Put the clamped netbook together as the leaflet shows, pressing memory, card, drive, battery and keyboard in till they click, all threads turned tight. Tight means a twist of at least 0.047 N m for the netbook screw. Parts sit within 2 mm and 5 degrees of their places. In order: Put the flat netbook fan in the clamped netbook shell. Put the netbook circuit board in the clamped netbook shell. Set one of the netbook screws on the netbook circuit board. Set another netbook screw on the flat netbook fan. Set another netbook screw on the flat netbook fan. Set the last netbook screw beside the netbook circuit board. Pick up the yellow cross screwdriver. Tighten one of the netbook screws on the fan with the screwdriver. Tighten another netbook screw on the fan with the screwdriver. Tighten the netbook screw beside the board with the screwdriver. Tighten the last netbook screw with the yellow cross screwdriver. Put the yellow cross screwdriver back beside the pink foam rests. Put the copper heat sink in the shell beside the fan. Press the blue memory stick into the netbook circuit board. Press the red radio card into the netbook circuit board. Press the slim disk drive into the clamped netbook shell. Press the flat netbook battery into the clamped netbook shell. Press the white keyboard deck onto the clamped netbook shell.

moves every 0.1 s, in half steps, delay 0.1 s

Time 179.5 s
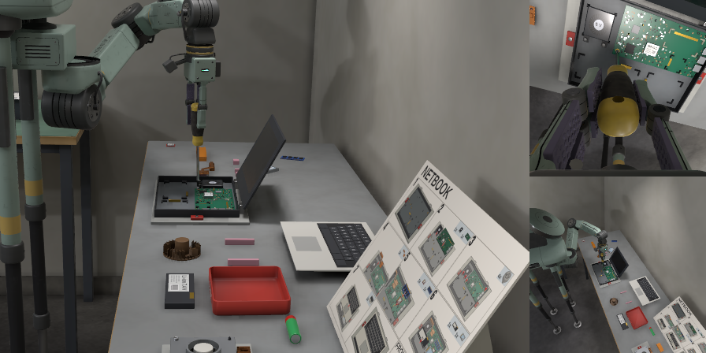C516 R467596715500600500547500412031e418551789

R502508499500478500500
R500508500
R497508502499506498500
R501506502498544501500
R500506503498584501500e530546511
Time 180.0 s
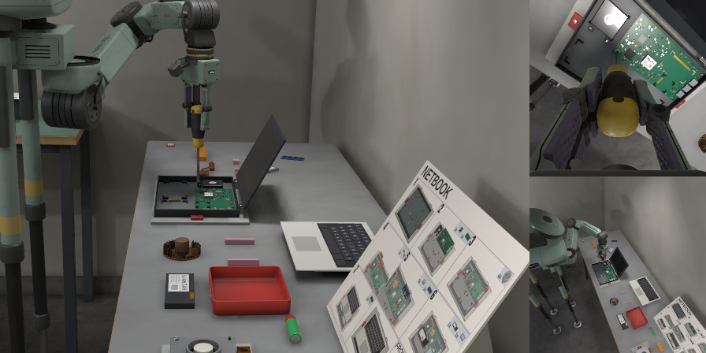C516 R467597715500600500568500427031e417551789

R498506501500604500500
R498506501500608500500e524542510
R498506501500606500500e513520501
R498506501500610500500e498504501
R498506501500610500500e496498501
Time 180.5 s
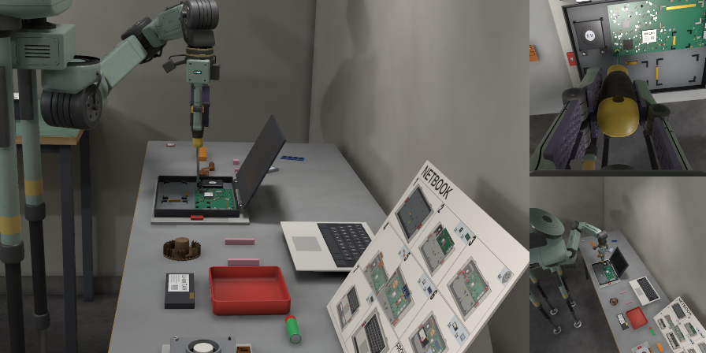C516 R467597715500600500488500401031e424560791

R500506503500608500500e493496500
R500506503500608500500e496498498
R500506503500608500500e502506499
R503506500501610502500e506506501
R503506500501610502500e502498499
